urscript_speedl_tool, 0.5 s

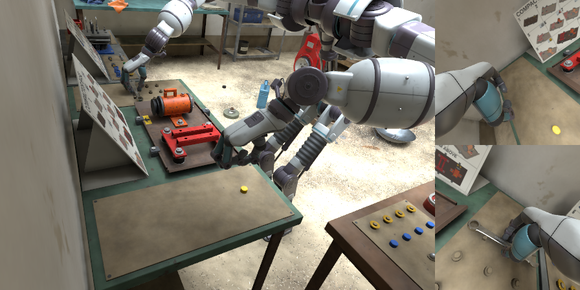R -333 585 1253, 0 100 0, -90 -1 -44, 18, tips 22 38 153, 33 76 155, 9 76 154. L 99 436 539, 0 100 0, 93 0 36, 10, tips 24 -37 133, 26 -80 135, 9 -54 93. Base. Camera 608, 7 57 82, 99 -12 0

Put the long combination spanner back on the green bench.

speedl(in_tool([0.000, 0.000, 0.000, 0.00, 0.00, 0.00]), a=5) # right
rq_move(185) # right
set_thumb([-0.001, -0.018, 0.000]) # right
set_index([0.000, 0.015, 0.000]) # right
set_middle([0.000, 0.016, 0.001]) # right
speedl(in_tool([0.000, 0.000, 0.000, 0.00, 0.00, 0.00]), a=5) # left
rq_move(233) # left
set_thumb([0.000, 0.000, 0.000]) # left
set_index([0.000, 0.000, 0.000]) # left
set_middle([0.000, 0.000, 0.000]) # left
set_base([0.000, 0.000, 0.000])
